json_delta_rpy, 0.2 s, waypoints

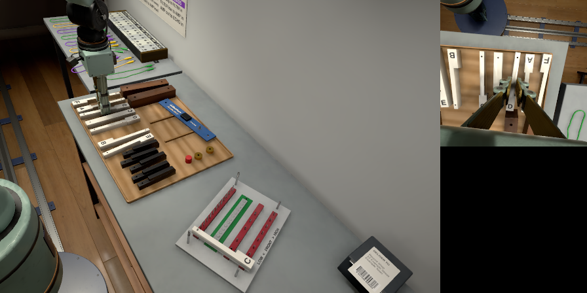R 483 282 39, 0 1 -100, 17 98 1, 13. Base. Camera 142 -604 732, 55 48 -69, 74 -66 13

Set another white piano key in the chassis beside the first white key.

{"arm": {"position": {"x": -0.2, "y": -3.2, "z": 24.2}, "grip": 0.05}, "base": {"forward": 0.0, "left": 0.1, "turn_left": 0.0}}
